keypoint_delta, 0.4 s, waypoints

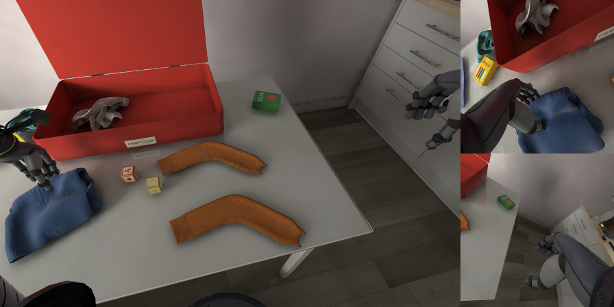R 348 272 291, 0 100 0, 11 0 99, 60, tips 15 9 125, 21 84 125, 4 84 125, -13 84 122, -28 87 109. L -467 486 313, 20 91 -37, 44 -42 -79, 45, tips 15 -17 124, 21 -77 125, 4 -77 125, -12 -77 122, -28 -80 109. Base. Head 12 50. Camera 535, 0 77 64, 100 0 0

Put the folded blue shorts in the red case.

R500500500500500495501500504t500500500i500500500m500500500r500500500l500499500 L498373497443540547474502580t500503500i500497500m500498500r500497500l500497500 B500500500
